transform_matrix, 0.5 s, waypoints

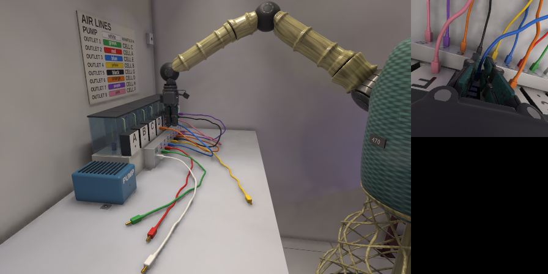R 852 -456 126, -1 0 -100, 15 99 0, 13. Base. Camera 689 629 379, 0 -96 -29, -100 0 1
matrix: -0.989 0.151 -0.012 0.852 0.151 0.989 -0.001 -0.456 0.011 -0.003 -1.000 0.126; gripper: 0.013
base: 0.000 0.000 0.000

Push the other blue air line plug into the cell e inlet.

matrix: -0.989 0.151 0.000 0.862 0.151 0.989 -0.003 -0.457 0.000 -0.003 -1.000 0.125; gripper: 0.007
base: 0.000 0.000 0.001
